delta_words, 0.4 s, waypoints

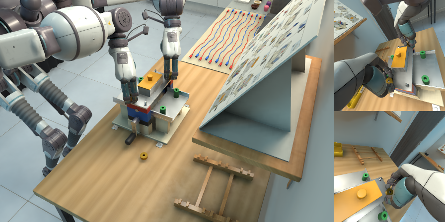R -123 632 760, 2 100 1, 14 1 -99, 19, tips 21 40 153, 34 79 155, 9 80 154. L 15 631 900, 0 100 1, -15 -1 99, 19, tips 24 -41 153, 34 -79 154, 8 -80 153. Base. Camera 1607, 1 68 73, 100 -1 0

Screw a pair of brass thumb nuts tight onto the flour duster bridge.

R left 2 up 1 tipnear 1 ccw 22 open 6t501497500i499504500m500504500 L left 2 near 1 ccw 19 open 3t500500499i500497500m500496500 B500500500
